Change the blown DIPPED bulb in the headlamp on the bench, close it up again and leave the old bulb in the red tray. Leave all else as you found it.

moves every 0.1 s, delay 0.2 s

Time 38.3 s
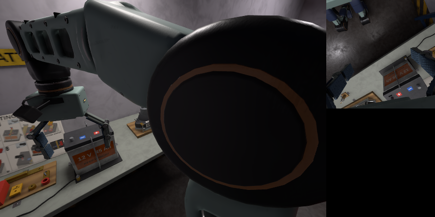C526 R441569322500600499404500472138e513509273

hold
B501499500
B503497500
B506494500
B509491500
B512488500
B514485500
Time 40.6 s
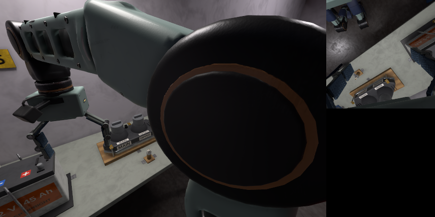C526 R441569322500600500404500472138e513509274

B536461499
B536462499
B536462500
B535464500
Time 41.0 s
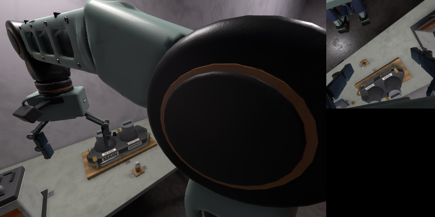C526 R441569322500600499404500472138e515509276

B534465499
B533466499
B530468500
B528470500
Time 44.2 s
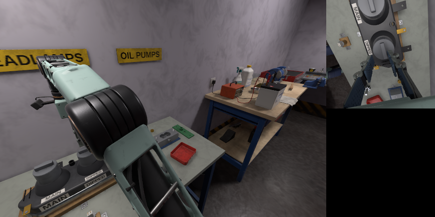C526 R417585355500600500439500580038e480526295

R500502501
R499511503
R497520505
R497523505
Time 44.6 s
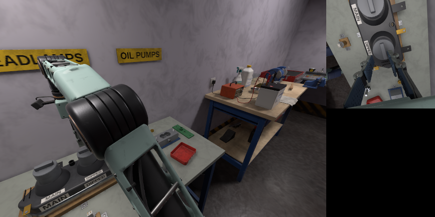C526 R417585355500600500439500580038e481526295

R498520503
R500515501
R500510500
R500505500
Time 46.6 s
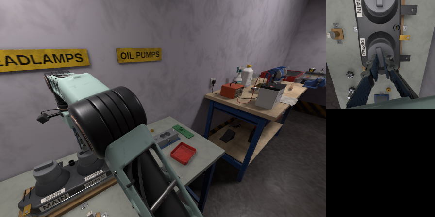C526 R416597357500600500417500556013e480527297

R500500500500451500500
R500500500500450500500
R500500500500450500500
R500500500500451500500
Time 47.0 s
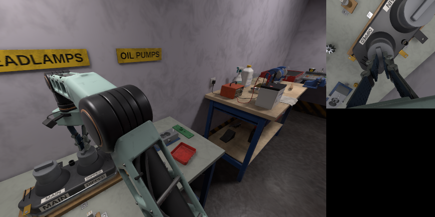C526 R416596357500600500401500489013e482526299

R499500500500451500500
R499500500500451500500
R499500500500450500500
R499500500500450500500
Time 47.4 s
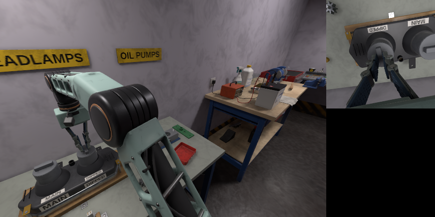C526 R416596357500600500434500425013e484526302

R499500500500450500500
R499500500501451500500
R499500499501451500500
R499500499500450500500
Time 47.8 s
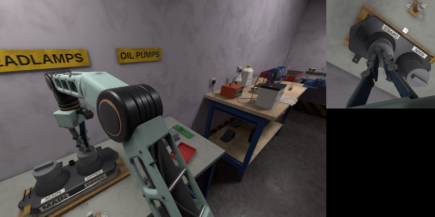C526 R416596357500600500502500400013e486527305

R499500499500450500500
R499500499500451500500
R499500499500450500500
R499500499500451500500e502501503
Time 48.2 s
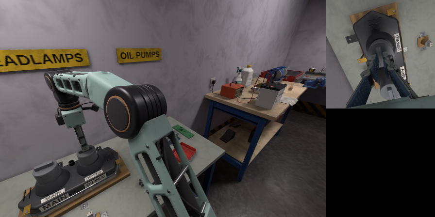C526 R416596357500600500569500428013e488527307

R499500499501450500500
R499500499501450500500
R500500499501451500500
R500500499501452499500
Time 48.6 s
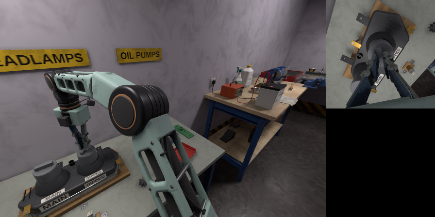C526 R416596357500600500599500485013e490528309

R500500499501457499500
R500500499500465500500
R500498499500478500500
R500497499500489500500
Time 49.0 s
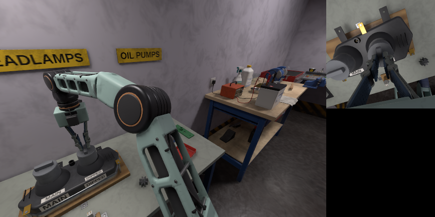C526 R416596357500600500582500557013e491529312

hold
hold
hold
R500485500
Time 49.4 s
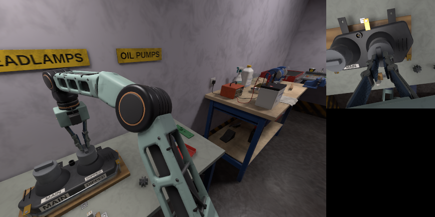C526 R416595357500600500572500569013e492529313

R502470499
R508463494500504500500
R515465490500510500500
R526475484500521500500
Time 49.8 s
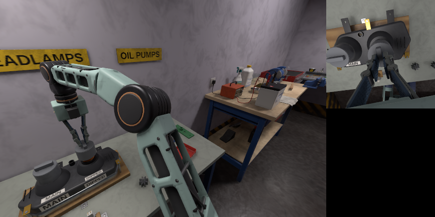C526 R416587357500600500573500568013e491529312

R535488478500533500500
R539496475500542500500
R539499475499547500500
R540500475499550499500
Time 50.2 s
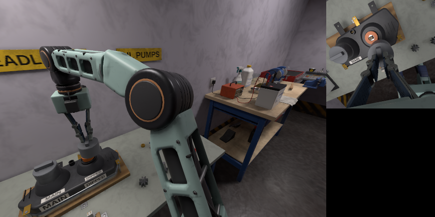C526 R429578349499600501593500536013e500520303

R539501476499550499500
R536508477499549500500
R532518479499549500500
R526529484499550499500
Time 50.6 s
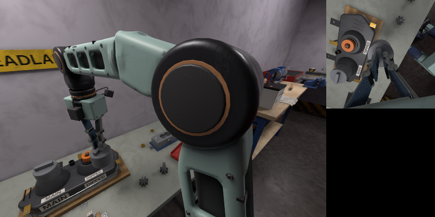C526 R446579338499600500593501464013e513510285

R519538488499550499500
R511543493500549500500
R507544495500550500500
R505543497500550500500
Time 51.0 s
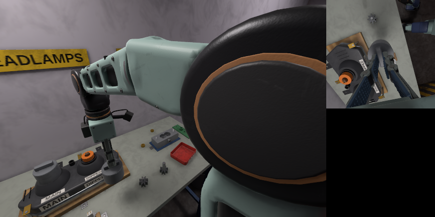C526 R455590332500600500552500415013e519508273

R503542499500550500500
R501537500500549501500
R500534500500549501500
R500528500500542501500
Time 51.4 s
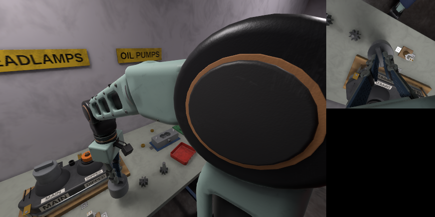C526 R458611331500600500471500404013e518508275

R500525499500534500500
R500521500500521500500
R500517500500510500500
R500511500
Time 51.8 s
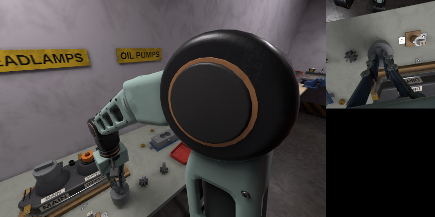C526 R458624331500600500424500435013e515509280

R500507500
hold
hold
R500500500
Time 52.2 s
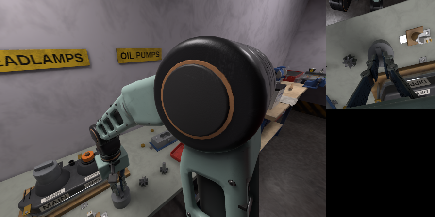C526 R458628331500600500420500440013e514510283

hold
hold
hold
R500500500500500500523
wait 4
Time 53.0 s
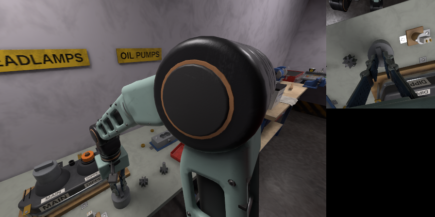C526 R458628331500600500420500440020e514510283

hold
R500499500
R500488500
R500474500500501500530
R500463500500507500500
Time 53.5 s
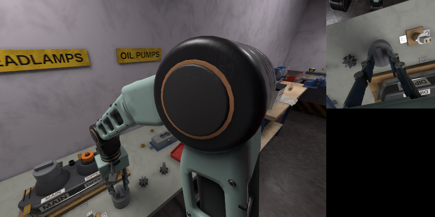C526 R458628331500600500420500439036e514510283

R499458501500515500500
R496455502500528500500
R493454504500541500500
R487456508500548500500
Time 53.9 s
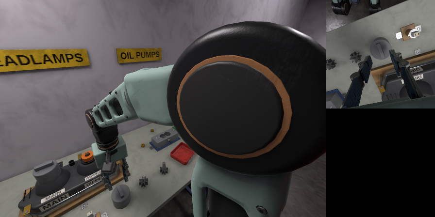C526 R458616331500600500416500445048e517508277

R481460513499551500500
R473471518499552500500
R465484523500553500500
R460495525500552500500
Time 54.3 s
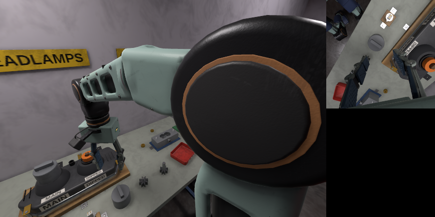C526 R452594334500600500401500513066e517509277

R459499526500552501500
R460501526500552501500
R462501524500552501500
R465502522501552501500
